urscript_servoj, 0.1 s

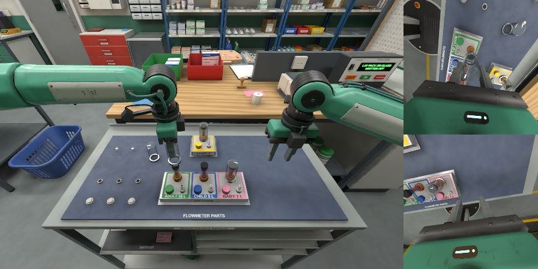R joints 88 55 -73 124 98 -103 71, 457 -232 204, -2 1 -100, -1 -100 -1, 42. L joints 108 33 -97 115 -76 86 -3, 485 92 208, 1 0 -100, 99 12 1, 39. Torso joints 570. Base. Head 0 41. Camera 139 -1 569, 75 0 -66, 0 -100 0
servoj([1.5288, 0.9525, -1.2702, 2.1724, 1.7183, -1.8026, 1.2435]) # right
rq_move(158) # right
servoj([1.8924, 0.5843, -1.6967, 2.0122, -1.3180, 1.5022, -0.0495]) # left
rq_move(164) # left
set_torso([0.570])
set_base([0.000, 0.000, 0.0000])
set_head([0.0014, 0.7170])

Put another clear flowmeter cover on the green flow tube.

servoj([1.8887, 0.5850, -1.6989, 2.0133, -1.3223, 1.4999, -0.0504]) # left
rq_move(178) # left
set_base([0.000, 0.000, -0.0001])
